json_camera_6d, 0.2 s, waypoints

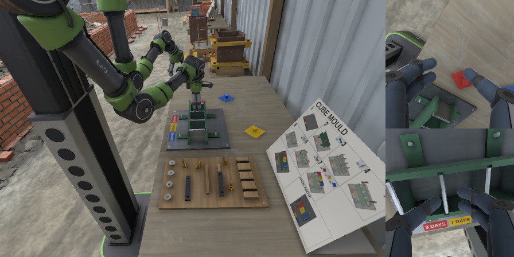R 23 -109 1037, 7 87 49, -4 49 -87, 24, tips 0 -21 145, 12 20 147, -12 20 146. L -88 -324 1244, 6 80 60, 87 -33 36, 39, tips 0 29 145, 12 -27 147, -12 -28 147. Base. Camera 1500, -6 -80 -60
{"right": {"position": [0.023, -0.109, 1.037], "rotation": [0.997, -0.037, -0.069, -0.042, 0.492, -0.869], "gripper": 0.024, "thumb": [0.000, -0.021, 0.145], "index": [0.012, 0.020, 0.147], "middle": [-0.012, 0.020, 0.146]}, "left": {"position": [-0.088, -0.324, 1.244], "rotation": [-0.483, -0.503, 0.716, 0.874, -0.330, 0.357], "gripper": 0.039, "thumb": [0.000, 0.029, 0.145], "index": [0.012, -0.027, 0.147], "middle": [-0.012, -0.028, 0.147]}, "base": [0.000, 0.000, 0.000]}

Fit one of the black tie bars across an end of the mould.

{"right": {"position": [0.040, -0.095, 1.000], "rotation": [0.987, 0.032, -0.156, -0.151, 0.494, -0.856], "gripper": 0.032, "thumb": [0.000, -0.026, 0.145], "index": [0.012, 0.024, 0.147], "middle": [-0.012, 0.024, 0.146]}, "left": {"position": [-0.088, -0.323, 1.244], "rotation": [-0.483, -0.504, 0.716, 0.874, -0.330, 0.357], "gripper": 0.039, "thumb": [0.000, 0.029, 0.145], "index": [0.012, -0.027, 0.147], "middle": [-0.012, -0.027, 0.147]}, "base": [0.000, 0.000, 0.000]}
